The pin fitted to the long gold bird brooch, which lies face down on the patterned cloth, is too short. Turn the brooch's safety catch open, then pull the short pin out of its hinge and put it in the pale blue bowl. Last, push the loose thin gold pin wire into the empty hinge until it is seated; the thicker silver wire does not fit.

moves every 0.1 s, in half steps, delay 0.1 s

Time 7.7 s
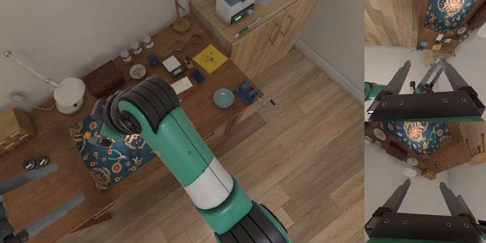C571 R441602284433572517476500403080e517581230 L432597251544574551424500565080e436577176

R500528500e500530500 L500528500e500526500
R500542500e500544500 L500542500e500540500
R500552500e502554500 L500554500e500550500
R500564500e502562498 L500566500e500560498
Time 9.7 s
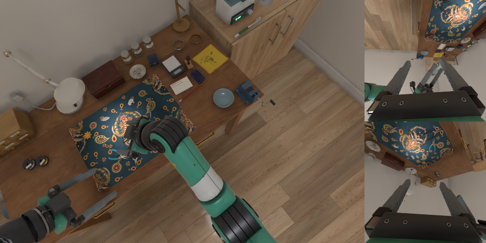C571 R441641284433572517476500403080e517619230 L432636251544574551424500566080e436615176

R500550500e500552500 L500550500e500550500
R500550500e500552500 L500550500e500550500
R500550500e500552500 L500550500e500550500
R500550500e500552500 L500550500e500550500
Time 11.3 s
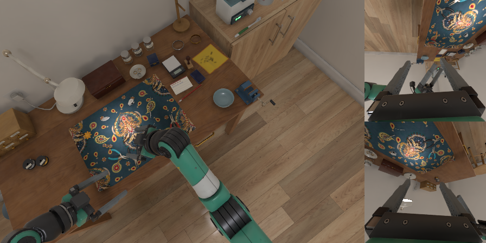C571 R441660284433572517476500403080e517639230 L432655251544574551424500566080e436634176

R500550500e500550500 L500550500e500550500
R500562500e502560500 L500562500e500560500
R500570500e502566498 L500570500e500566498
R500568500e502564498 L500568500e500564498
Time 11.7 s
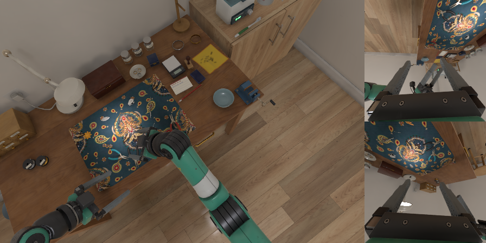C571 R441667284433572517476500403080e517645230 L432662251544574551424500566080e436641176

R500564500e502562500 L500564500e500560500
R500560500e500560500 L500560500e500558500
R500556500e500558500 L500556500e500558500
R500558500e500558500 L500558500e500558500
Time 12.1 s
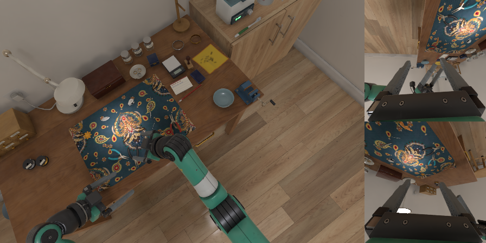C571 R441677284433572517476500403080e517655230 L432672251544574551424500566080e436651176

R500556500e500556500 L500556500e500556500
R500556500e500556500 L500556500e500554500
R500554500e500554500 L500554500e500554500
R500556500e500556500 L500556500e500556500
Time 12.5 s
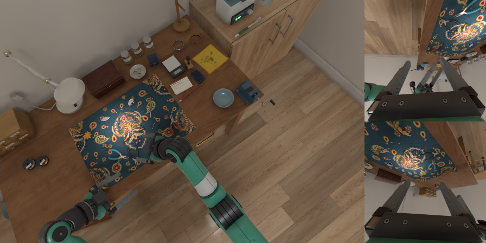C571 R441686284433572517476500403080e517664230 L432681251544574551424500566080e436660176

R500556500e500556500 L500556500e500556500
R500554500e500556500 L500554500e500554500
R500556500e500556500 L500556500e500554500
R500554500e500554500 L500552500e500554500
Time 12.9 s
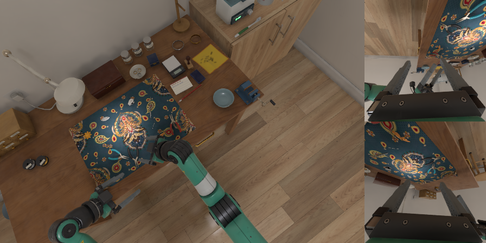C571 R441694283433572517476500403080e517672230 L432689251544574551424500566080e436668176

R500554500e500554500 L500554500e500554500
R500554500e500554500 L500554500e500554500
R500554500e500554500 L500556500e500554500
R500552500e500554500 L500552500e500552500
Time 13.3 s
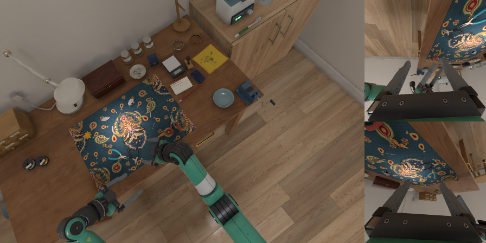C571 R441702283433572517476500403080e517681230 L432697251544574551424500565080e436676176

R500552500e500554500 L500552500e500554500
R500554500e500556500 L500554500e500554500
R500552500e500554500 L500552500e500554500
R500546500e498550502 L500546500e498548502
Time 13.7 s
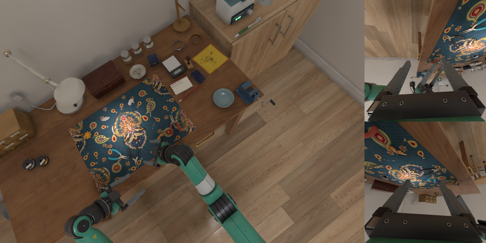C571 R441711284433572517476500403080e517689230 L432706251544574551424500565080e436685176

R500534500e498538502 L500534500e498538502
hold
hold
hold
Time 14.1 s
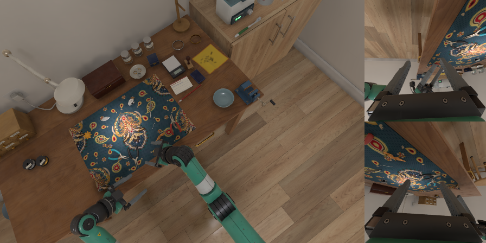C571 R441717283433572517476500403080e517695230 L432712251544574551424500565080e436691176

hold
hold
B500493505
B501481514
B502465525
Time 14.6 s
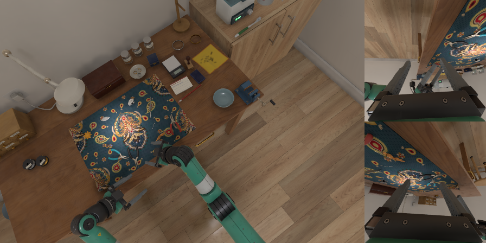C571 R440717283433572516476500403080e517696231 L432712251543574551424500565080e436691176

B503452533
B503443539
B504439543
B504439544
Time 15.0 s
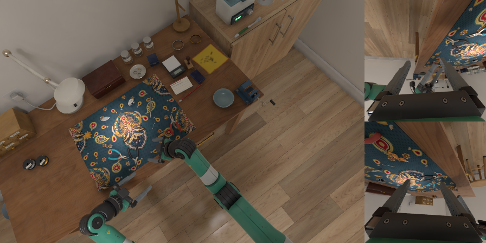C571 R443717287432572511485500401080e524696242 L437712254539574555419500558080e448692180

L500500500 B504444541
R498500500 B503452535
B502463526
B501477516
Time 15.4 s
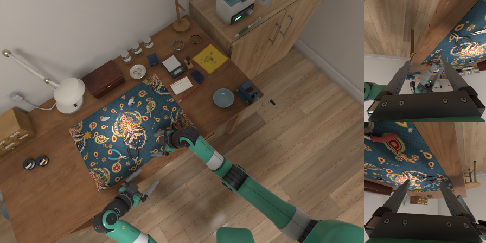C571 R445717293431572502497500400080e531696257 L444712259532574559412500548080e463692186

hold
hold
hold
hold
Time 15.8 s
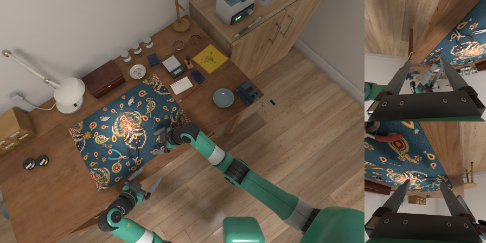C571 R445717294431572500500500400080e532696261 L445712260530574560411500546080e466692188

hold
hold
hold
R488520503500502502460 L500500500500500500460
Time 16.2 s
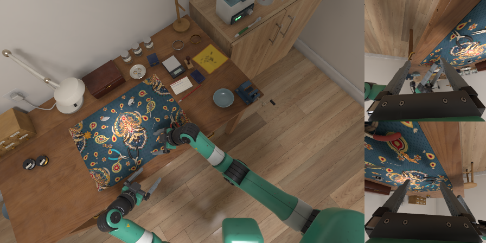C571 R445717294431572500499500400080e532696260 L445712260530574560411500546080e466692188

R476540507500504506460 L500500500500500500460
R465560510501506510460 L500500500500500500460
R459570510501508512460 L500500500500500500460
R463570510501508510460 L500500500500500500462
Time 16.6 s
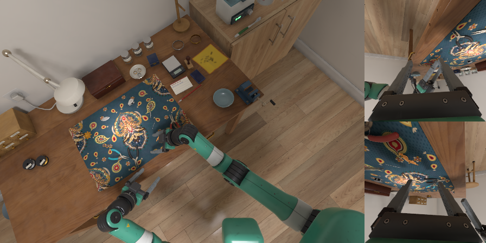C571 R443721295429571501498500400061e532697260 L445712260530574560411500546061e466692188

R468564508500506508467
R478548507
R486534505
R492520502
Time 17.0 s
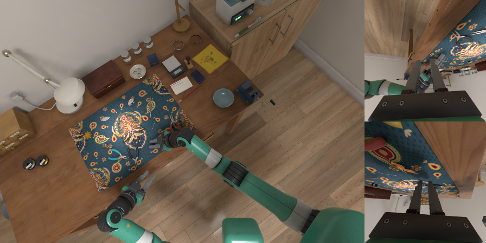C571 R437731296426567504495500400014e532698259 L445712260530574560411500546023e466692188

R496512500
hold
hold
hold
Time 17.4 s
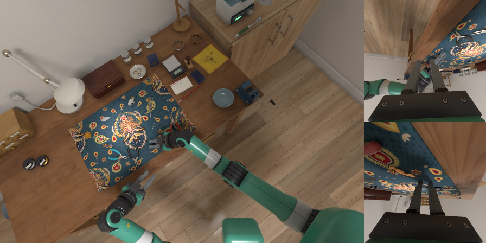C571 R436733296425567504495500400014e531697259 L445712260530574560411500546023e466692188

R505506490
R513506479
R522506465
R531506452
R537506446
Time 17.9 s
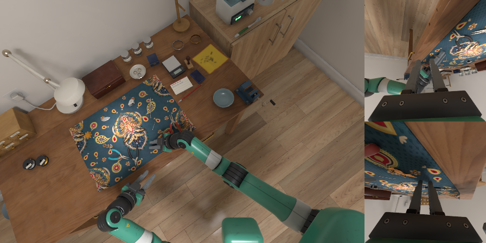C571 R437733295425566504494500400014e532701257 L445712260530574560411500546023e466692188

R541506444
R541506444
R539506446
R531506454
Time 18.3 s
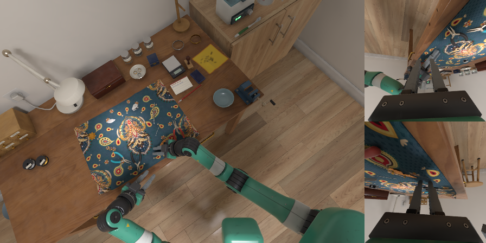C571 R442733287425566505494501400014e536712252 L445712260530574560411500546023e466692188

R526506462
R519506475
R513506481
hold
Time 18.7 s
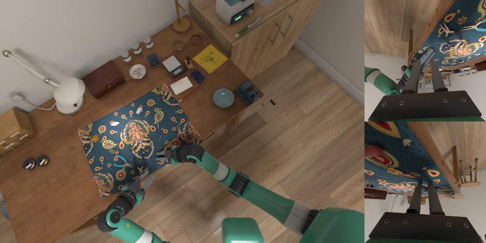C571 R446733281425566505494500400014e539718249 L445712260530574560411500546023e466692188

hold
hold
hold
R509506485
R515506477498498498500
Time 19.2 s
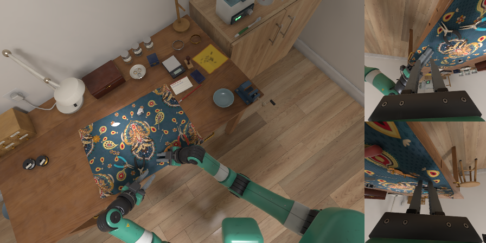C571 R447733280425566505494500400014e539718248 L445712260530574560411500546023e466692188

R522506465500496498500
R524506459500494498500
R522506461
R518506467
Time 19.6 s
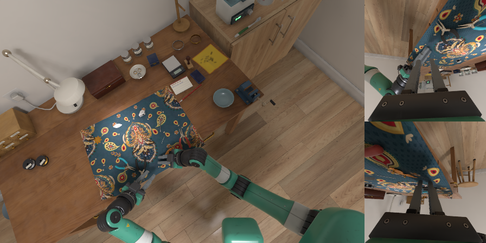C571 R449733276425566504495501400014e541721246 L445712260530574560411500546023e466692188

R515506475498496498500
R511506483
hold
hold
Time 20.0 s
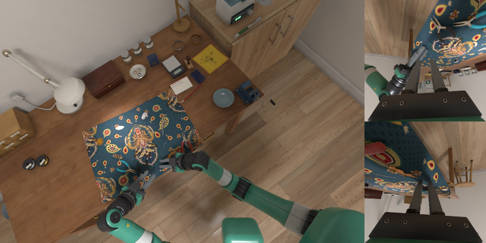C571 R451733272425566502497501400014e542723245 L445712260530574560411500546023e466692188

hold
R504506496
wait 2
R506490496
R510476497500498496500
R516462507500492494500
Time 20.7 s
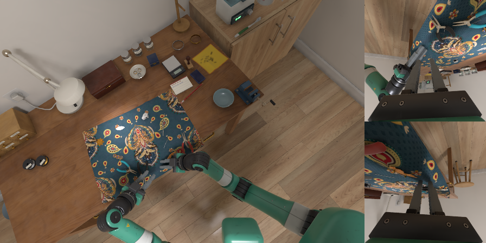C571 R451733272425566502498500400014e542723244 L445712260530574560411500546023e466692188

R523458521500484494500
R530466534501472490500
R539478542501464488500
R543486548501458486500
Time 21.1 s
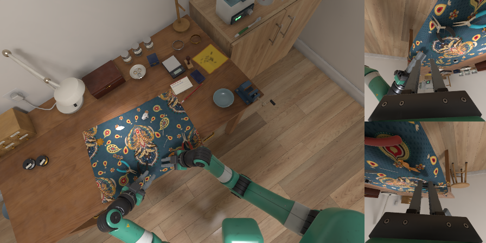C571 R454728274427568497504500400014e540719249 L445712260530574560411500546023e466692188

R545488549503456486500
R545488549503456486500
R545488547503458486500
R541490542503462488500
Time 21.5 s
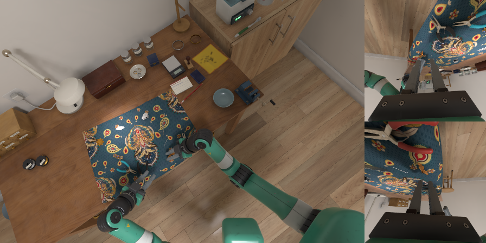C571 R461726281435574482527500404014e540710259 L445712260530574560411500546023e466692188

R534490534503468490500
R525494525504476494500
R517496517504484496500
R511498511502490498500
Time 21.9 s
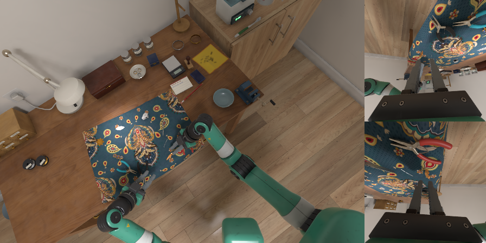C571 R467724287444578472544500410014e540700266 L445712260530574560411500546023e466692188

R506498508502494498500
hold
hold
hold
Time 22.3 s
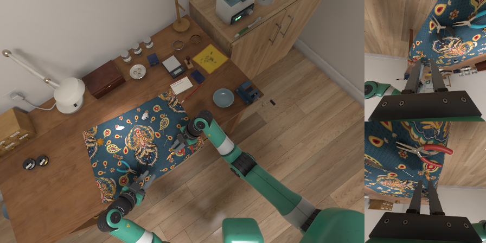C571 R468724288446579470548500412014e540698268 L445712260530574560411500546023e466692188

hold
R498514496505496490500 L513514515500502500500
R496526492509494483500 L524530533502504498500
R493530490511492479500 L539546552504506498500
R496526492511494483500 L548558565504506498500
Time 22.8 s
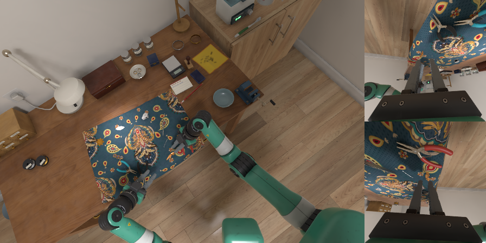C571 R468725288449581471550500413014e538696267 L446713262531574560411500546023e467692189

R496518494507496488500 L554562571504508498500
R498512498506498492500 L554562571504508498500
L548556563504508498500
L541548556
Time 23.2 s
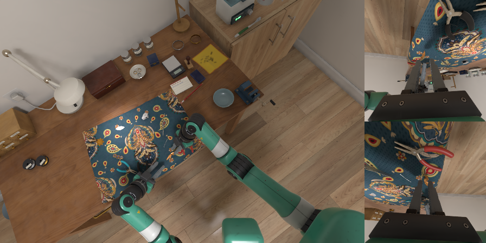C571 R467729287457586473552500415014e536694266 L454722272535572560413500550023e472694193

L531536542504504500500
L522526529
L515516519
L509510512
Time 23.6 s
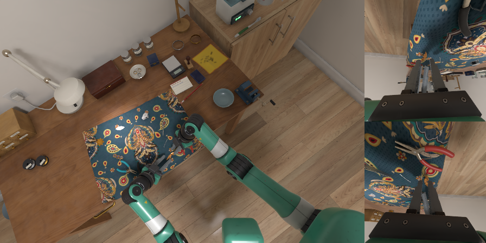C571 R467729287458587474552500415014e535693265 L460729279537571560415500552023e475692196

hold
hold
hold
hold
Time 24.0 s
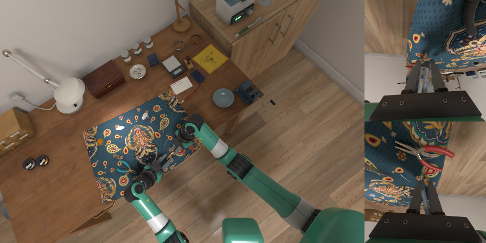C571 R467729287457587474552500415014e535693265 L461730281537571560415500552023e475692197

L504508508
L509516514
L509520516
L505518512
L502512506
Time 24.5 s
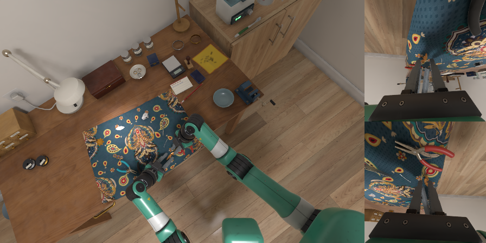C571 R467729287458587474552500415014e535693265 L462732282537571560415500553023e476691198

L500508502
hold
hold
hold
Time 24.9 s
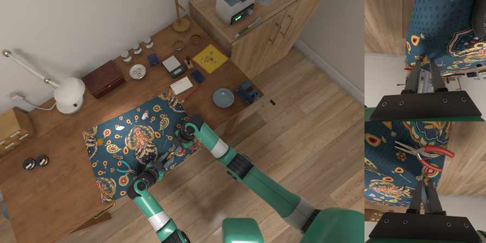C571 R467729287458587474552500415014e535693265 L462734283537571560415500553023e476690198

L500500500500500500497
hold
hold
L500500500500500500497
hold
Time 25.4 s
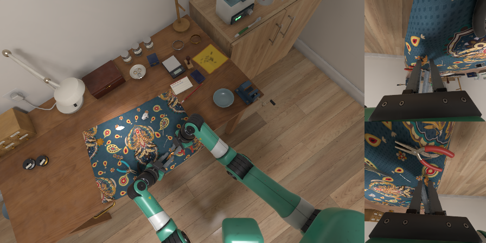C571 R467729287458587474552500415014e535693265 L462734283537571560415500553021e476690198

L500500500500500500497
hold
L500500500500500500497
hold
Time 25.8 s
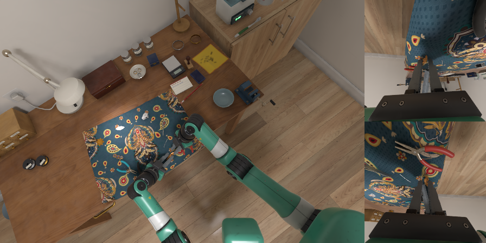C571 R467729287457587474552500415014e535693265 L462734283537571560415500553015e476690198

L500500500500500500497
hold
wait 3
R498504496493500512497 L500502500500500500494
R494508494485500523496 L500502500500500500494
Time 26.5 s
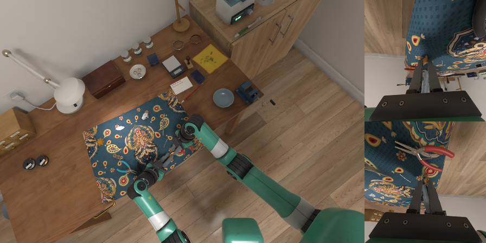C571 R467729287457587474552500415014e535693265 L462734283537571560415500553011e476690198

R494510492480500533500 L500500500500500500494
R494510492478500535500
R496510494482502529500
R496510496487502519500
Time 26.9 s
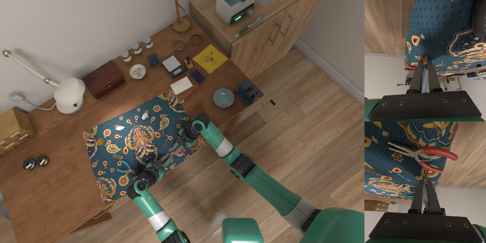C571 R466731286445576466552500415010e540700266 L462734283537571560415500553011e476690198

R496510498
R498508498
hold
R500502500500500502500
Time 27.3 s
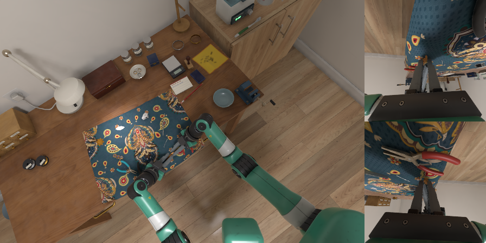C571 R465732285440571464552500414010e542703267 L462734283537571560415500553011e476690198

hold
hold
hold
R500500500500500500490
hold
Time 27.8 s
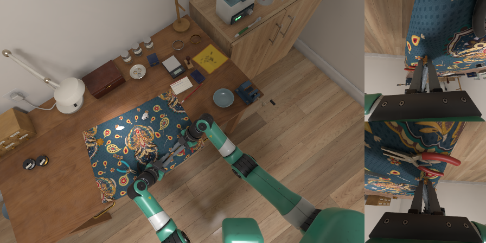C571 R465732286439571464552500414010e542704267 L462734283537571560415500553011e476690198

hold
hold
hold
hold
R500500500500500500508
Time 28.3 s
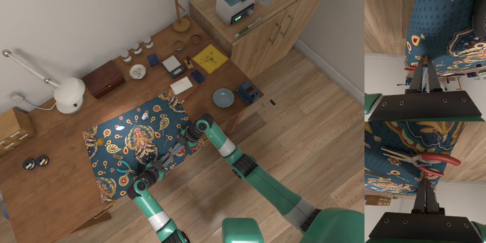C571 R465732286439571464552500414002e542704267 L462734283537571560415500553011e476690198

hold
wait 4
R500500498
R502498498
hold
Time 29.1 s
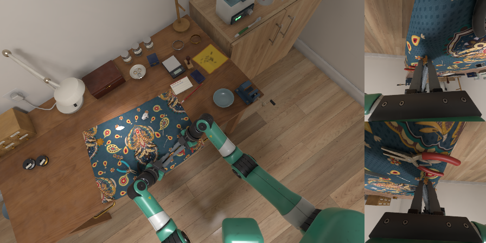C571 R465732285439571464552500414010e542704267 L462734283537571560415500553011e476690198

R502496498
hold
hold
hold
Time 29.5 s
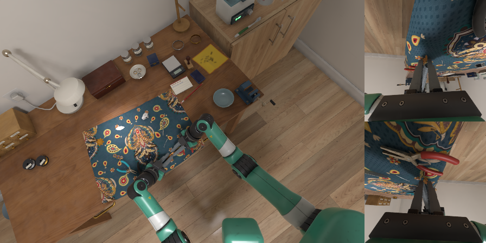C571 R466732285439571464552500414010e543704266 L462734283537571560415500553011e476690198

hold
R500500498
R502500496
R504500494
R504500492
R504500494
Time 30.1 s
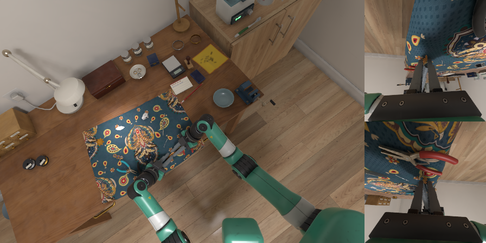C571 R466732285439571464551500414011e543705266 L462734283537571560415500553011e476690198

R504500494
hold
R502500498498500500503
R496496500498500502500
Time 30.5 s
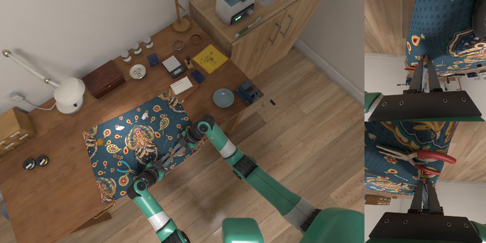C571 R466731284439571464551501414011e543706266 L462734283537571560415500553011e476690198

R492490502496500504495
R488490505496500506500
R490492507
R492496506496500504500
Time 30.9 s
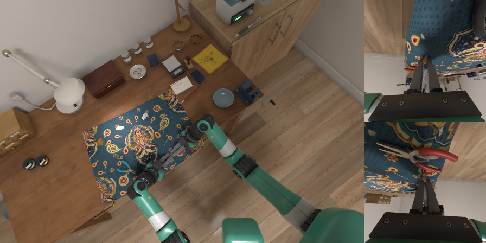C571 R465730284438569463552500414007e543705266 L462734283537571560415500553011e476690198

R494496504
R496498502
R498500500500500502500
hold
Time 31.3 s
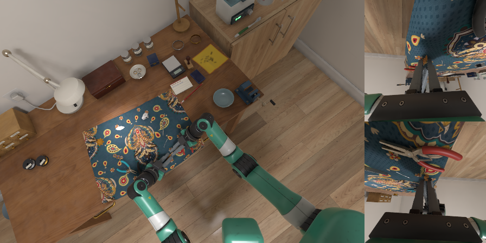C571 R464730285437567462552500414007e543704267 L462734283537571560415500553011e476690198

hold
R500500500
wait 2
R498506498500502500500
R496514498
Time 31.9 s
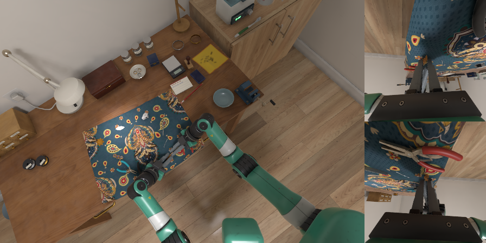C571 R464730285436567462551500414007e543704267 L462734283537571560415500553011e476690198

R494516496
R496512498500502500500
hold
R498504498 L500500500
